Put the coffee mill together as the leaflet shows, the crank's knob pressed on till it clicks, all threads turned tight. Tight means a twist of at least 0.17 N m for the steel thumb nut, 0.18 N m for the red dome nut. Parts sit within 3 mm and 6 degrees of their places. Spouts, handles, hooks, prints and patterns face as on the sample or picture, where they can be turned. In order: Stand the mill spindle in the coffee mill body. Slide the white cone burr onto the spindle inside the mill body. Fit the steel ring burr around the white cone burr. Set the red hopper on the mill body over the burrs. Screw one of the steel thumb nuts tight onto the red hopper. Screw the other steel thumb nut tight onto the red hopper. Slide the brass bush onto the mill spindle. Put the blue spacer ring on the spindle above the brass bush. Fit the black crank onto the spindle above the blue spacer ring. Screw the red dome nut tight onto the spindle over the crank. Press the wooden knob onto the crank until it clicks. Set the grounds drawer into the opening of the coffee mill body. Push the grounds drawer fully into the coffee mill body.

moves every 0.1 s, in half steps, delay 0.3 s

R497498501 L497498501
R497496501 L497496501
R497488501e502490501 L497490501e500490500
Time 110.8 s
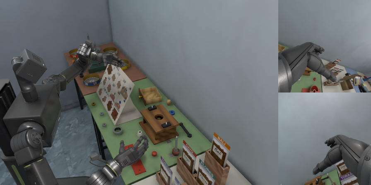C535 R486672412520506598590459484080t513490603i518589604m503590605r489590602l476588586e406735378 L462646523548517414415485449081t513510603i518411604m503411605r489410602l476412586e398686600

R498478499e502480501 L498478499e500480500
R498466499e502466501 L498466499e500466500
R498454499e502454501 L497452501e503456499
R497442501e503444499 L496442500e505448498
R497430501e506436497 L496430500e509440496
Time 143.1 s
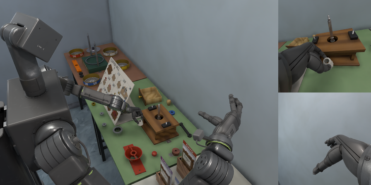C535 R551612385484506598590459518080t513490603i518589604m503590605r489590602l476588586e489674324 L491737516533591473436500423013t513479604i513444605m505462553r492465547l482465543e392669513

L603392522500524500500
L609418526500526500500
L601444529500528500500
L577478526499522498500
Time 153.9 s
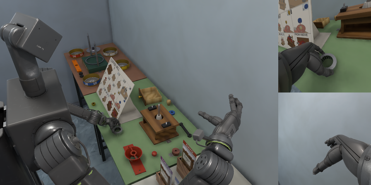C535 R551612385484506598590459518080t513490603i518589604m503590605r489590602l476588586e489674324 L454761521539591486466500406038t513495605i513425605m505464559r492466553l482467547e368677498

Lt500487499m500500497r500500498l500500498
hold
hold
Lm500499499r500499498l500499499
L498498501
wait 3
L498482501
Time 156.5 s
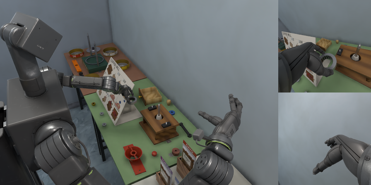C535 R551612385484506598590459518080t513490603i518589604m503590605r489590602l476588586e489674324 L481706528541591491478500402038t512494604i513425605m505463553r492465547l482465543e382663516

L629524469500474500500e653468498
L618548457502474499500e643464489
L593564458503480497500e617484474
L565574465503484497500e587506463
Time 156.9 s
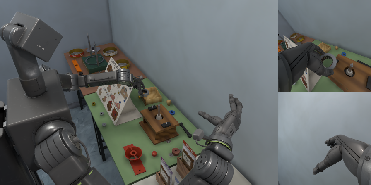C535 R551612385484506598590459518080t513490603i518589604m503590605r489590602l476588586e488674324 L500698531541591495490499401038t513495605i513425605m505463553r491464547l482465543e404667514

L536584477e553522460
L515592487e530528464
L503598495
L496596498
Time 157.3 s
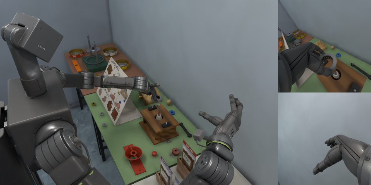C535 R551612385484506598590459518080t513490603i518589604m503590605r489590602l476588586e488674324 L518708525542591501503499400038t513495605i513425605m505463553r491464547l482465543e425665510

L496584498
L496568498
L496554498
L496544498
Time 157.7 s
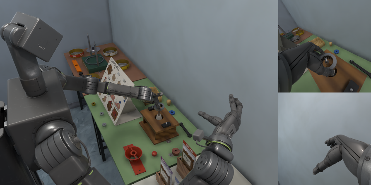C535 R551612385484506598590459518080t513490603i518589604m503590605r489590602l476588586e488674324 L519721524542591501504500400038t513495605i513425605m505463553r491464547l482465543e427668506

L494528500
hold
hold
hold
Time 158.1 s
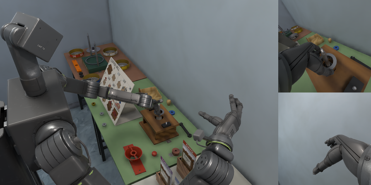C535 R551612385484506598590459518080t513490603i518589604m503590605r489590602l476588586e488674324 L519731524542591501504500400038t513495605i513425605m505463553r491464547l482465543e428672503

hold
hold
hold
L500506500501500502500
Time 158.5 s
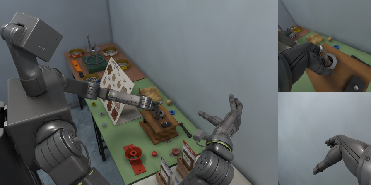C535 R551612385484506598590459518080t513490603i518589604m503590605r489590602l476588586e488674324 L519733524542591501504500400038t513495605i513425605m505463553r491464547l482465543e428672502

L500516500
L500524500
L498524501
L497518500
hold
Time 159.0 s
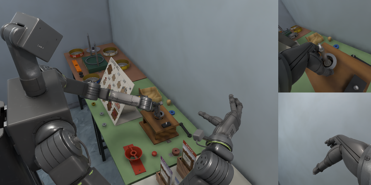C535 R551612385484506598590459518080t513490603i518589604m503590605r489590602l476588586e488674324 L519735524541591502504500400038t513495605i513425605m505463553r491464547l482465543e429673501

hold
hold
Lt499488499
hold
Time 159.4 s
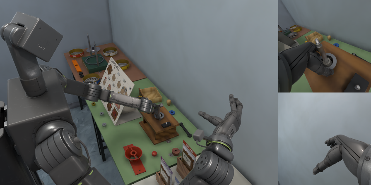C535 R551612385484506598590459518080t513490603i518589604m503590605r489590602l476588586e488674324 L519737524541591502504500400038t513495605i513425605m505463553r491464547l482465543e430674500

hold
Lt500494500i500507500
Lt501500500i499500500
Lt501501500i500499500
Lt500501500i500498500
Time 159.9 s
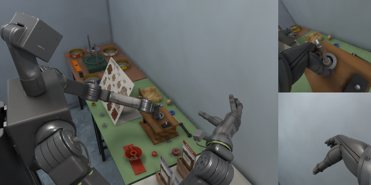C535 R551612384484506598590459518080t513490603i518589604m503590605r489590602l476588586e488674324 L519738524541591502504500400038t513495604i513425605m505463553r491464547l482465543e430674500

Lt500502500i501498500
Lt500503500i500497500
Lt500505500i500496500m500501503r500502502l500501503
Lt499504500m500500505r500501503
Lt499503500m500500505r500502506l501502505
Lm500500505l500500503
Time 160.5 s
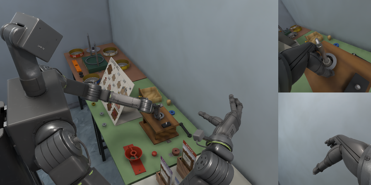C535 R551612384484506598590459518080t513490603i518589604m503590605r489590602l476588586e488674324 L519738524541591502504500400044t514498604i513421605m505463553r491464547l482465543e430674500

Lm500500504r500500503
Lm500500504r500500502l500500501
hold
Lr500500502
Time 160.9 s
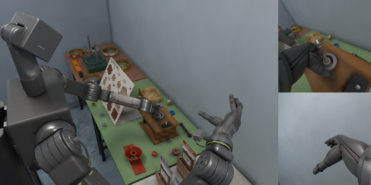C535 R551612384484506598590459518080t513490603i518589604m503590605r489590602l476588586e488674324 L519738524541591502504500400049t513502604i513419605m505463560r491466553l481466548e430674500

Ll500500501
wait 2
L493482501500502500500t500494500i500506500l501501501
L486464499500506500500t500489500i500511500e481486527
L472446498500516500500t500488500i500512500
L461436494500530500500t500499500i500501500
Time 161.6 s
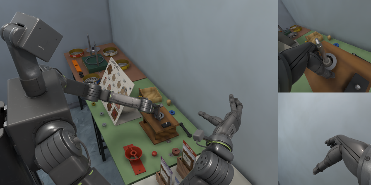C535 R551612384484506598590459518080t513490603i518589604m503590605r489590602l476588586e488674324 L519738524541591502504500400048t513502604i513419605m505463563r491466555l481466549e430674500

L453438488500540500500t500494500i500506500m500500499r500500499l500500499
L451444479500546500500t500498500i500503500m499500500r501500500l500500501
L453460464500548500500l500500501
L456476448498550501500i500501500l500500501
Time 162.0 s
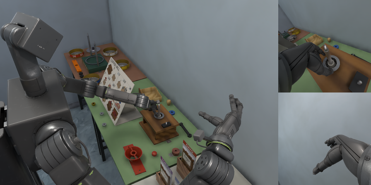C535 R551612384483506598590459518080t513490603i518589604m503590605r489590602l476588586e488674324 L516730523541591498495501400034t513493605i513429606m505463562r491466556l482467550e424671505

L457494434498550501500t500495499i500506499m500500499r500500499l500500499
L459508424498550501500t500499500i500501500m501500500r499500500l500500499e454484521
L458522414500550500500t500497500i500503500e461490513
L459530409500550500500t500501500i500497500
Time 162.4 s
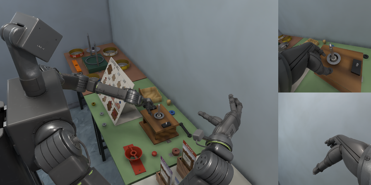C535 R551612385484506598590459518080t513490603i518589604m503590605r489590602l476588586e488674324 L509724517539591488470501405029t513490605i513433605m505463562r492466556l482467550e412667513

L455540404500550500500
L451548400498550501500t500501500
L448552399497550500500
L444554401497550500500
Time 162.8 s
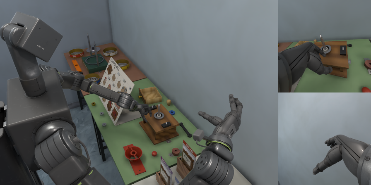C535 R551612385484506598590459518080t513490603i518589604m503590605r489590602l476588586e488674324 L503727504535591479446501416026t513487604i513435605m506463562r491466555l482467550e406665516

L439556404500548500500
L436558407500548500500
L435558408500548500500e485514492
L436558413498548501500
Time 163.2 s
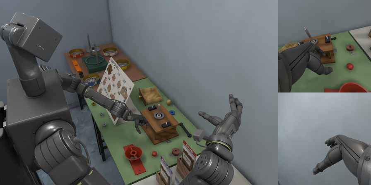C535 R551612385484506598590459518080t513490603i518589604m503590605r489590602l476588586e488674324 L495735489528591470426500433027t513488604i513433605m506463562r491466555l482467550e401667515

L445548426498540501500
L456536443498532501500
L472522464
hold
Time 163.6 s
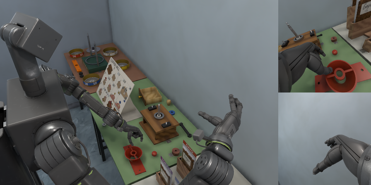C535 R551612385484506598590459518080t513490603i518589604m503590605r489590602l476588586e488674324 L485744475519592465411501454027t513488604i513433605m506463562r491466555l482467550e398670513

L494504492499504498500
hold
hold
hold
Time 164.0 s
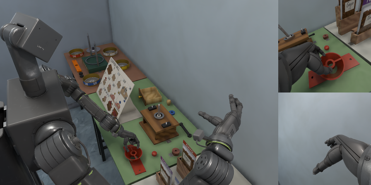C535 R551612385484506598590459518080t513490603i518589604m503590605r489590602l476588586e489674324 L481748469515591462407500464027t513488604i513433605m506463562r491466555l482467550e397671512

hold
L499512496
L500524494
L501534492
L501536492500502500500
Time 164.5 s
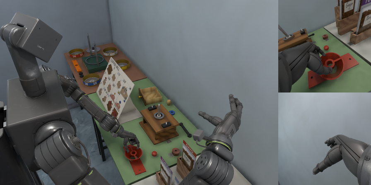C535 R551612385484506598590459518080t513490603i518589604m503590605r489590602l476588586e489674324 L481748468515591462407500464027t513488604i513433605m506463562r491466555l482467550e397671512

L500528494
L499516496
hold
Lt500497500i500502500
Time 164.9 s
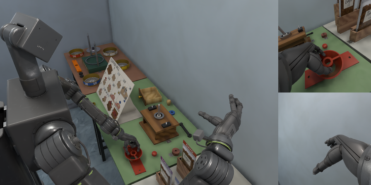C535 R551612385484506598590459518080t513490603i518589604m503590605r489590602l476588586e489674324 L481753467515591462407500464027t513488604i513433605m506463562r491466555l482467550e397674510

Lt500495500i500505500
Lt500495500
Lt500496500i500505500
Lt500496500i500504500
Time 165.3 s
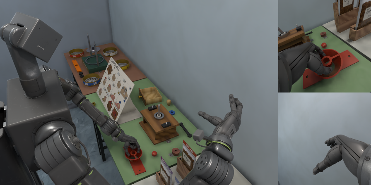C535 R551612385484506598590459518080t513490603i518589604m503590605r489590602l476588586e489674324 L481755467515591462406500465026t513487604i513434605m506463562r491466555l482467550e398675509

Lt500496500i500504500
Lt500497500i500503500
Lt501492498i501508498m500500498r500500498l501500499
Lt501486497i502513497m500500497l501500498
Li502514497r500500498
Lt501485497i501515497m500500497r500500498l501500498
Lm500500497r500500498l501500498
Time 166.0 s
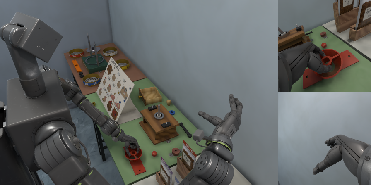C535 R551612385484506598590459518080t513490603i518589604m503590605r489590602l476588586e489674324 L481755467514591462406500465018t513482604i513439605m506463561r491466554l482467549e398675509

Lr500500498
Lm500500497r500500498l500500498
Lt501487497i502512497r500500498l500500498
Lt500492498i501508498m500500498r500500498
Lt501494499i501506499m500499498r500499498l500499499
L497496500
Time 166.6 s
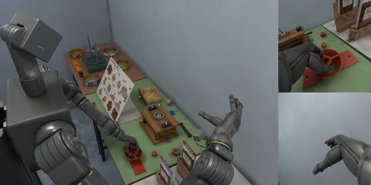C535 R551612384484506598590459518080t513490603i518589604m503590605r489590602l476588586e489674324 L481755467515591462406500465017t513482604i512440605m506463556r492466551l482467546e398675509

L498482501
L501462504t500493499m500500501r500499499l500499500
L511438519i501508499
L521420537500498500500t501491498i501509498m500501500r500499499l500499499
L532402559t502489498i501511498m500500499e517428551
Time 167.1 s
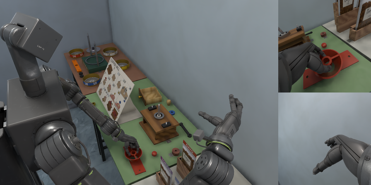C535 R551612385484506598590459518080t513490603i518589604m503590605r489590602l476588586e489674324 L481754467514591462406500465019t512482604i513439605m506462554r492465549l482466544e398675509

L541392573t502487497i501512497r500499499e521418553
L547388583500498500500t502486497i501513497e523410551
L551386588t502484496i502514496m500500499e523410546
L553386589e521412540
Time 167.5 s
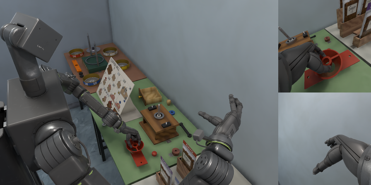C535 R551612385484506598590459518080t513490603i518589604m503590605r489590602l476588586e488674324 L485740475515591462407500464018t512482604i513440605m506462554r492464548l482465543e399665516

L554388591500498500500e521414534
L555390592e523420527
L558394595499496498500e527424522
L560396598
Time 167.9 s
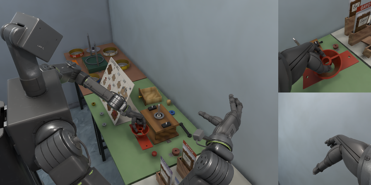C535 R551612385484506598590459518080t513490603i518589604m503590605r489590602l476588586e488674324 L494723488515591462407500463018t512481604i513440605m506462553r492464547l482465543e402651523

L564400600
L570408603502496499500
L573424604502496499500
L576456601502496499500
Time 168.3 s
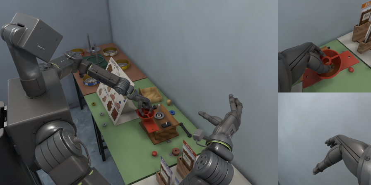C535 R551612385484506598590459518080t513490603i518589604m503590605r489590602l476588586e489675324 L502710501515591462407500462017t512481604i513440605m506462553r492464547l482465543e405643526

L572490594499496498500
L554532567499496498500t503485497l500500499
L534562540
L511572517
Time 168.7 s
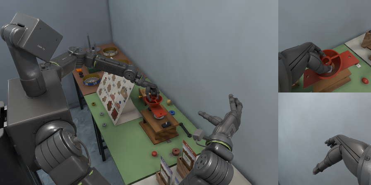C535 R551612385484506598590459518080t513490603i518589604m503590605r489590602l476588586e489675324 L514700518516591463408500461017t512481604i513440605m506462553r492464547l482465543e412637526

L501566504
L497554500
L496544498
L496528498
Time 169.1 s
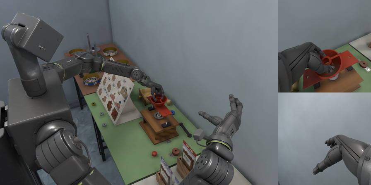C535 R551612385484506598590459518080t513490603i518589604m503590605r489590602l476588586e488675324 L520708525517591462408500460017t513481605i513440605m506462553r492464547l482465542e420642523

hold
hold
L497498497
hold
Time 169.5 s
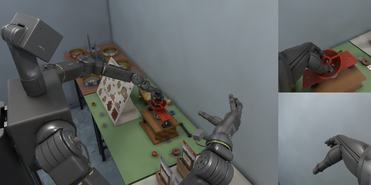C535 R551612385484506598590459518080t513490603i518589604m503590605r489590602l476588586e488675324 L519715525517591462409500459017t513481605i513440605m506462553r492464547l482465542e422647521

hold
hold
hold
hold
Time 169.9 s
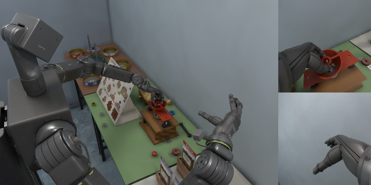C535 R551612385484506598590459518080t513490603i518589604m503590605r489590602l476588586e488675324 L520716525517591462409500459017t513481605i513440605m506462553r492464547l482465542e422647520

hold
L497494497
hold
hold
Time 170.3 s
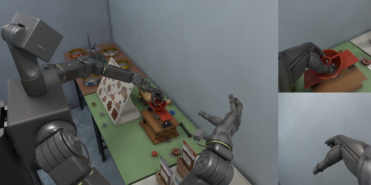C535 R551612385484506598590459518080t513490603i518589604m503590605r489590602l476588586e488675324 L520716525517591462409500459017t513481605i513440605m506462553r492464547l482465542e422647520

hold
L499502496504500499500
L498512494507500499500
L499520493e515502493
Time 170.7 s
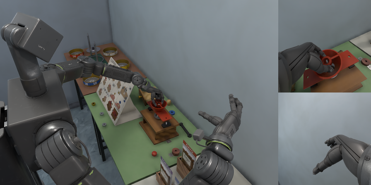C535 R551612385484506598590459518080t513490603i518589604m503590605r489590602l476588586e488675324 L520716524517591462409500459017t513481605i513440605m506462553r492464547l482465542e422647520

L497526497
L499528498503498500500
L497530500
L497528500
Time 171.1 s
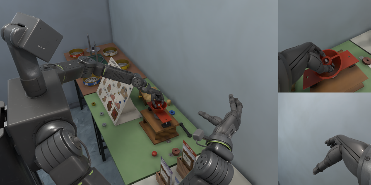C535 R551612385484506598590459518080t513490603i518589604m503590605r489590602l476588586e488675324 L520718524517592465409502459017t513481605i513440605m506462553r492464547l482465542e423647520

L497526500
hold
L496508498
hold
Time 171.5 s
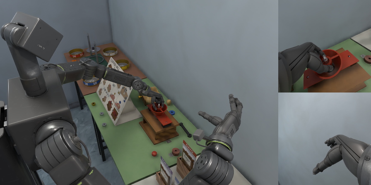C535 R551612385484506598590459518080t513490603i518589604m503590605r489590602l476588586e488674324 L520723524517592466409502459018t513481605i513440605m506462553r492464547l482465542e425650518

hold
hold
hold
hold
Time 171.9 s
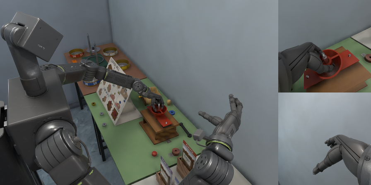C535 R551612385484506598590459518080t513490603i518589604m503590605r489590602l476588586e488674324 L520726524517592466409502459018t513481605i513440605m506462553r492464547l482465542e425651517

L499498498t501492499i500507499
Lt499500500i500501500
Lt500501500i500499500
Lt500501500i500498500
Lt500501500i500498500
Lt500502500i500497500
Lt501506500i500495500m500501504r500502502l501501502
Lt501505500i500496500m500501506r500501503l501501504
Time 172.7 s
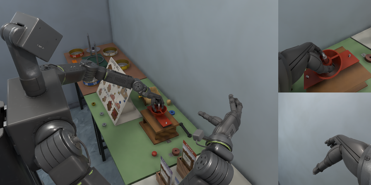C535 R551612385484506598590459518080t513490603i518589604m503590605r489590602l476588586e488674324 L520726524517592466409502459021t512484605i513438605m506462553r492464547l482465542e425652517

Lt500503500m500501507r500502506l500501503
Lm500500505l500501505
Lm500500504r500500503
Lr500500502
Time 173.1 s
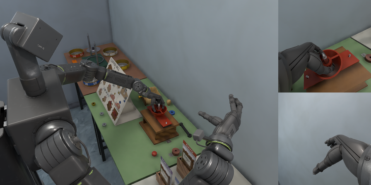C535 R551612385484506598590459518080t513490603i518589604m503590605r489590602l476588586e488674324 L520726524517592466409502459027t513489605i513433605m506464557r492465550l482466545e425652517

Lr500500502
Ll500500501
hold
hold
L496478501
